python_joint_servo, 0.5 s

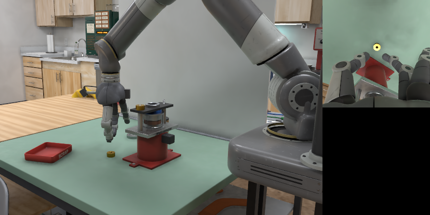R joints -35 35 -29 97 4 62 35, 616 132 86, 0 1 -100, 59 -81 0, 35, tips 0 -31 175, 30 123 159, 0 27 177, -30 123 158. Torso joints 689. Camera -218 831 415, 64 -74 -22, -75 -66 1
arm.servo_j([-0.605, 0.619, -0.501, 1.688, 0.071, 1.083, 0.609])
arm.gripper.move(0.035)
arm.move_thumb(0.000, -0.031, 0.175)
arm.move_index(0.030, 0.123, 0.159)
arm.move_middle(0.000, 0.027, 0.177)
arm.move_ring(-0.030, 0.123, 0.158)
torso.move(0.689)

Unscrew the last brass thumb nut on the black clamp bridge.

arm.servo_j([-0.726, 0.316, -0.587, 1.785, -0.164, 1.299, 0.684])
arm.move_thumb(0.000, -0.031, 0.176)
arm.move_index(0.030, 0.125, 0.156)
arm.move_middle(0.000, 0.028, 0.178)
arm.move_ring(-0.030, 0.124, 0.158)
